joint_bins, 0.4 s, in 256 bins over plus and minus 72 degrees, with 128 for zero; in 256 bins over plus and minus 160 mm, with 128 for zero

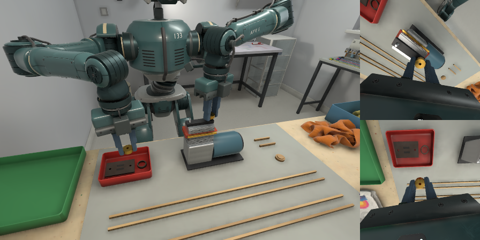R joints 97 35 -92 87 -84 92 -139, 513 -163 964, 0 2 -100, -20 98 2, 23. L joints 116 27 -109 97 112 -81 92, 452 90 995, 1 0 -100, -45 89 0, 25. Torso joints 348. Base. Camera 869 -106 1279, -81 19 -56, 23 97 0

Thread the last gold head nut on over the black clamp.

136 139 133 139 134 137 129 31 121 130 138 129 122 122 45 33 129 128 128 128
